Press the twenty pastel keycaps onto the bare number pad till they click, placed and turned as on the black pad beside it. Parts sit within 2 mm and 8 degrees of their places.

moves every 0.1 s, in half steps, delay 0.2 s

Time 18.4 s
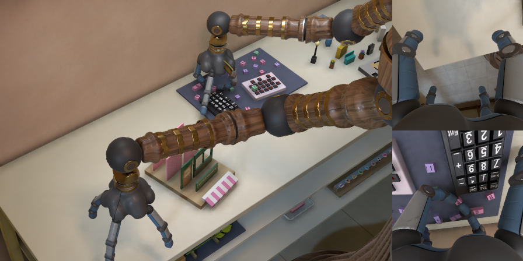C546 R531866657500600500405500530010t500485663i646500658m500515663r354500658e630776628 L470831479500600500539500592195t500610679i610500679m500390679r390500679e566766520

Rt500502497i495500504m500494494r507500506
Rt500501497i493500506
Rt500503498i492500506m500493496r508500506
Ri492500506r508500506
Ri492500506r508500506
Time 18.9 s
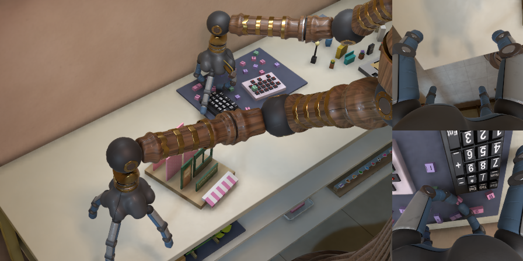C546 R530866657500600500405500530009t500486662i641500662m500515663r360500662e630775628 L470831479500600500539500592195t500610679i610500679m500390679r390500679e566766520

Ri492500505r508500505
R503490497i492500505r508500505
R503476497i492500505r508500505
R500458497i492500505r508500505
R500446497e502488518
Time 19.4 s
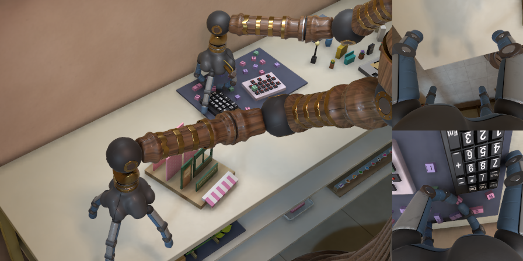C546 R531865657500600500405500530009t500486663i629500670m500514663r371500670e630776628 L470831479500600500539500592195t500610679i610500679m500390679r390500679e566766520

R501456499
R501478499
R500492497
hold
hold
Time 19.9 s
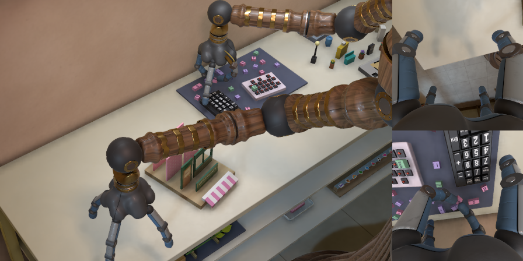C546 R531855657500600500405500530009t500486663i622500674m500514663r378500674e632774631 L470831479500600500539500592195t500610679i610500679m500390679r390500679e566767520

R510498498500512500500
R524498501500528500500
R543498504500552500500
R557498507500572500500
R564500508500582500500e537536458
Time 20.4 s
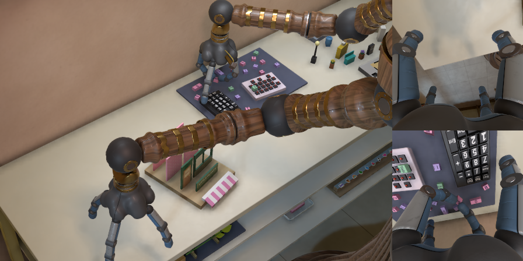C546 R534855657500600500410500544009t500486663i622500674m500514663r378500675e636778627 L470831479500600500539500592195t500610679i610500679m500390679r390500679e566767520

R565500509501584499500e534532455
R564498511501584499500e527530451
R564498508501584499500e522530447
R564500508501584499500e519528447
R564500508501584499500e515524449
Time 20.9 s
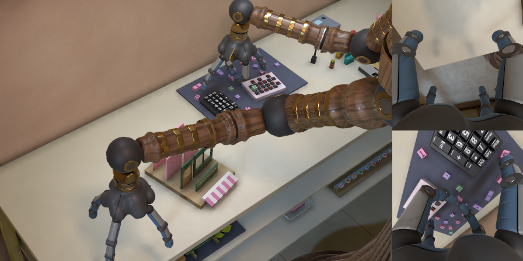C546 R551855661499600500469500595009t500486663i622500674m500514663r378500675e646788613 L470831479500600500539500592195t500610679i610500679m500390679r390500679e566766520

R563498509500584500500
R563498509500582500500
R564500508500582497500
R562500506500582497500
R554498507501572499500
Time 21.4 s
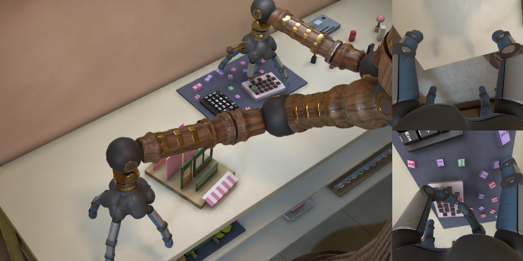C546 R569855664499600500548501588009t500486663i622500674m500514663r378500675e650795596 L470831479500600500539500592195t500610679i610500679m500390679r390500679e565766520

R544498506501556499500
R527498503501534499500t500504497i499500500m500495497r501500500
R513498501501516499500
hold
hold
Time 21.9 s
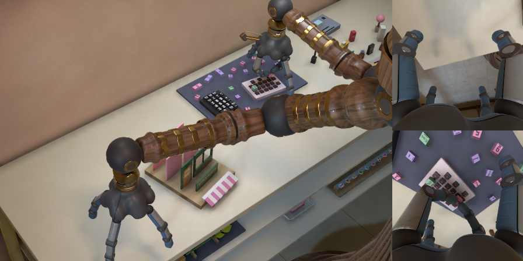C546 R580856666499600500586500551009t500486663i621500675m500514663r379500675e650797589 L470831479500600500539500592195t500610679i610500679m500390679r390500679e565766520

hold
R501510496500500500500r499500500e505498510
R503520494t500503498i503500499m500496498r497500498
R503518497i506500497r494500497
R500510497500500500500t500502499i505500497m500498499
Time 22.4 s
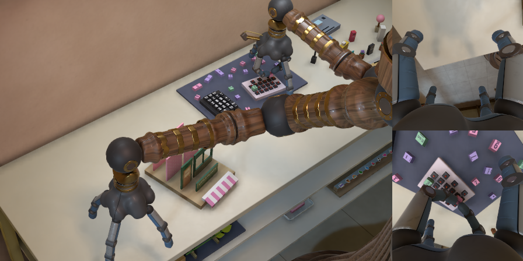C546 R581858666500600500587500550009t500486663i621500674m500514663r379500674e651797589 L470831479500600500539500592195t500610679i610500679m500390679r390500679e566766520

R500504497t500500499i499500500m500499499r500500501
R503502497t500499500i496500502m500501500r504500502
Rt500498500m500502500
Rt500498500m500503500
R501496499t500497500m500504500
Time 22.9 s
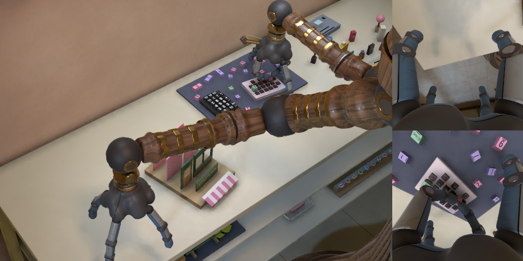C546 R581860666500600500587500550009t500485663i623500673m500514663r377500674e651797589 L470831479500600500539500592195t500610679i610500679m500390679r390500679e566766520

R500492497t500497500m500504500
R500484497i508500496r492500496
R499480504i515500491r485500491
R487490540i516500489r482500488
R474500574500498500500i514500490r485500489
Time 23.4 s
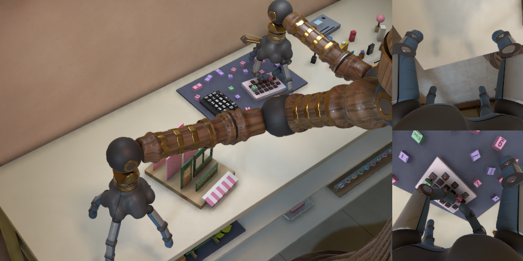C546 R581858666500600500587500550018t500481663i625500673m500519663r375500673e651797589 L470831479500600500539500592195t500610679i610500679m500390679r390500679e566766520

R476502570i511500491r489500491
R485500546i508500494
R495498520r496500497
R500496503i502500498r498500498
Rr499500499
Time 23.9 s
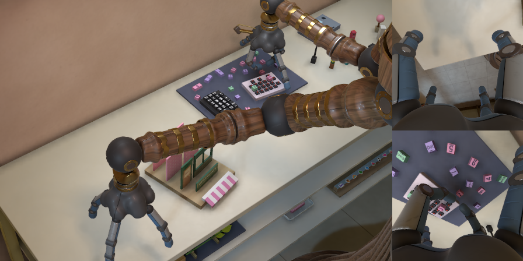C546 R575859681501600499586500551018t500481663i645500659m500519663r356500659e649791607 L470831479500600500539500592195t500610679i610500679m500390679r390500679e565766520

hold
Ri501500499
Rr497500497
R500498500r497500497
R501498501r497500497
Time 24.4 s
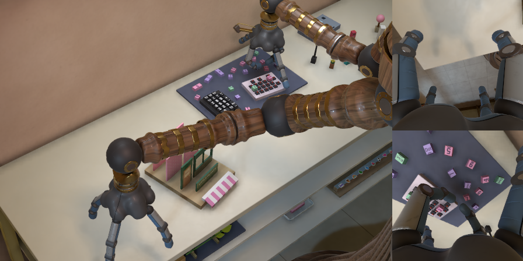C546 R575858681500600500586500551018t500481663i645500658m500519663r358500661e649791607 L470831479500600500539500592195t500610679i610500679m500390679r390500679e565766520

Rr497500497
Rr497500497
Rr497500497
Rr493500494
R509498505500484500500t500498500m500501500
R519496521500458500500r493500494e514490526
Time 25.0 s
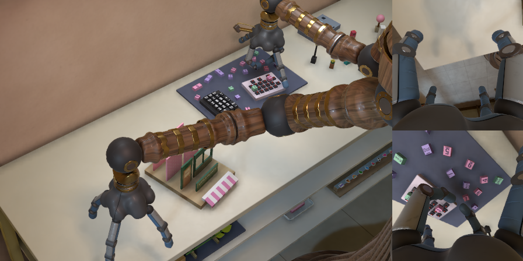C546 R575858681500600500586500551018t500481663i646500658m500519663r361500664e649791607 L470831479500600500539500592195t500610679i610500679m500390679r390500679e565766520

R524496527500450500500t500499500e517486532
R519498523500460500500e512488525
R510498510500478500500
R504496501500492500500
hold
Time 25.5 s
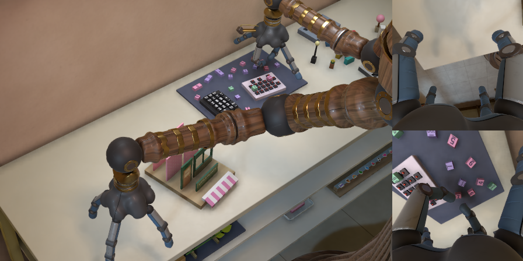C546 R579859687500600500565500576021t500480663i646500658m500520663r354500658e652789612 L470831479500600500539500592195t500610679i610500679m500390679r390500679e565766520

hold
hold
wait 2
R501496496
hold
hold
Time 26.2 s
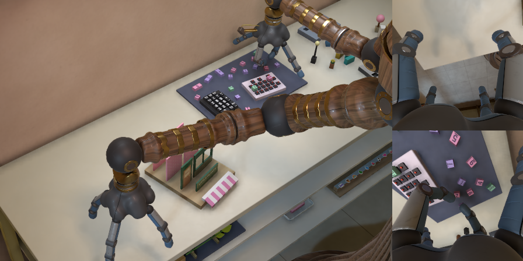C546 R579858687500600500564500577021t500480663i646500658m500520663r354500658e652789612 L470831479500600500539500592195t500610679i610500679m500390679r390500679e565766520

hold
R503512497
R501528496
R501530496
R501524499
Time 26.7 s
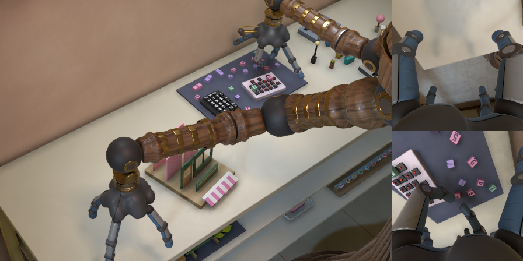C546 R580861687500600500564500577021t500480663i646500658m500520663r354500658e652789611 L470831479500600500539500592195t500610679i610500679m500390679r390500679e565766520

R501516499
R501508499
hold
R501498496
Rt500503500m500497500
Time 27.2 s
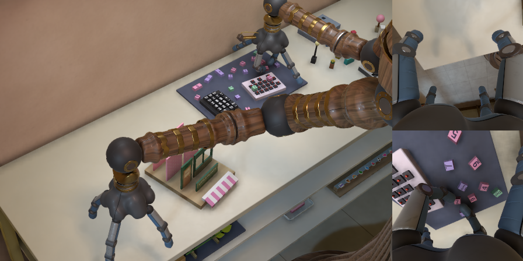C546 R580866687500600500564500577021t500480663i646500658m500520663r354500658e651789611 L470831479500600500539500592195t500610679i610500679m500390679r390500679e565766520

Rt500505500m500494500
Rt500505500
Rm500497499
Rt500502497i499500501m500496496r501500501
Rt500503496i493500506m500494494r505500504
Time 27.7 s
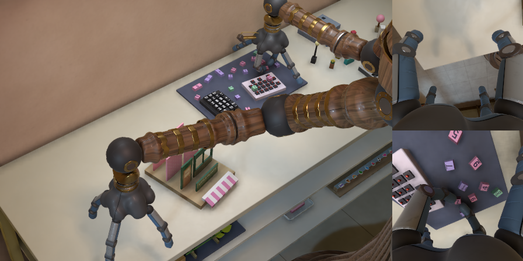C546 R580866687500600500564500577015t500483664i646500658m500518665r354500658e652789611 L470831479500600500539500592195t500610679i610500679m500390679r390500679e565766520

Rr508500507
Rt500503498i492500506m500495497r508500507
Ri492500506r508500506
Ri492500506r506500505
R501494499i492500505r505500504
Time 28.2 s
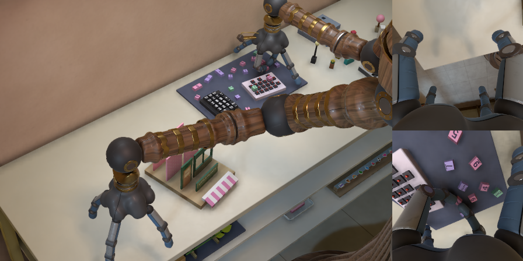C546 R580866687500600500564500577010t500485661i637500665m500514661r363500665e652789611 L470831479500600500539500592195t500610679i610500679m500390679r390500679e565766520

R501484499i492500505r506500504
R501472499i492500505r503500502
R500456497i492500504r501500500
R500446497i494500504e505494513
R503460497i496500502
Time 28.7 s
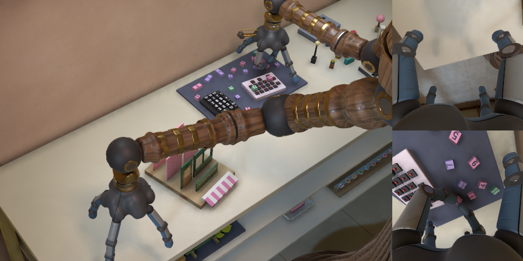C546 R579860687500600500564500577010t500485661i625500672m500514661r373500672e652789611 L470831479500600500539500592195t500610679i610500679m500390679r390500679e565766520

R503482497
R500494497
Rm500497498
hold
hold
